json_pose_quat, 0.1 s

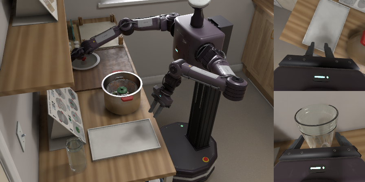R 855 -431 96, 88 -23 -41, -25 -97 0, 110. L 435 281 162, 52 9 -85, 17 -99 0, 34. Base. Camera 944 1296 1263, -29 -71 -64, -93 37 1
{"right": {"position": [0.855, -0.431, 0.096], "rotation": [0.070, 0.832, -0.108, 0.540], "gripper": 0.110}, "left": {"position": [0.435, 0.281, 0.162], "rotation": [0.024, -0.958, -0.080, -0.275], "gripper": 0.034}, "base": [0.000, 0.000, 0.000]}

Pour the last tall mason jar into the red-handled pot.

{"right": {"position": [0.855, -0.429, 0.096], "rotation": [0.069, 0.832, -0.107, 0.540]}}
